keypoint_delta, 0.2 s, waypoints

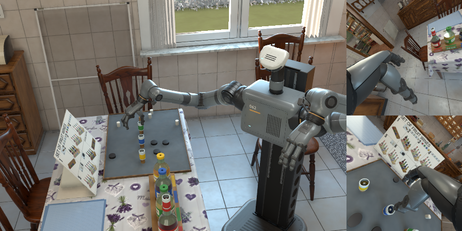R -260 1140 1752, 0 100 -1, -95 0 -33, 69, tips 17 4 123, 27 89 125, 6 90 125, -13 40 66. L 392 862 1085, -1 100 0, 78 1 62, 96, tips 17 13 122, 29 -106 123, 6 -107 125, -18 -107 121. Base. Camera 1321, -2 53 85, 100 4 0

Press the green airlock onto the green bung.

R501523558503500494499501509t500499500i500500500m500500500r500500500 B500500500
